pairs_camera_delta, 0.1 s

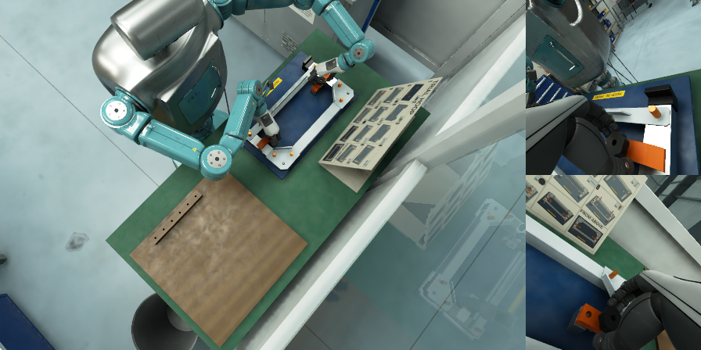R 28 -158 1192, 0 23 97, 55 81 -19, 43, tips 15 18 124, 21 76 125, 4 76 125. L 235 -383 1243, 0 22 97, 99 -10 2, 43, tips 16 -18 124, 21 -76 125, 4 -76 125. Base. Camera 1201, 0 -23 -97

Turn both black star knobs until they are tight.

R: position x=-1 y=-1 z=-1 rotation rx=+0.1 ry=-6.0 rz=-25.8 grip=+1 thumb thumb_x=-1 thumb_y=+0 thumb_z=+0 index index_x=+0 index_y=+0 index_z=+0 middle middle_x=+0 middle_y=+0 middle_z=+0 | L: position x=-2 y=-1 z=+0 rotation rx=+0.1 ry=-6.3 rz=-26.8 grip=+1 thumb thumb_x=+0 thumb_y=+0 thumb_z=+0 index index_x=+0 index_y=-1 index_z=+0 middle middle_x=+0 middle_y=+0 middle_z=+0 | base forward=+0 left=+0 turn_left=+0.0
